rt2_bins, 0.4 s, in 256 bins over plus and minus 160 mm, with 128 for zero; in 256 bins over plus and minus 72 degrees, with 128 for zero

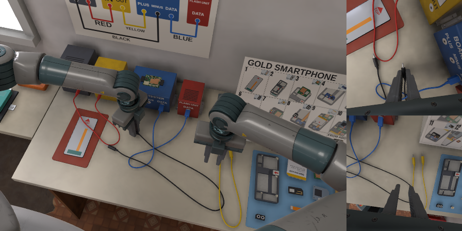R 466 -282 135, 0 0 -100, 0 -100 0, 25. L 551 -3 39, 0 0 -100, 95 -31 0, 11. Base. Camera 62 -233 985, 52 10 -85, 23 -97 2

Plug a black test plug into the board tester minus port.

0 128 128 128 128 128 128 205 152 123 148 128 128 66 255 128 128 128
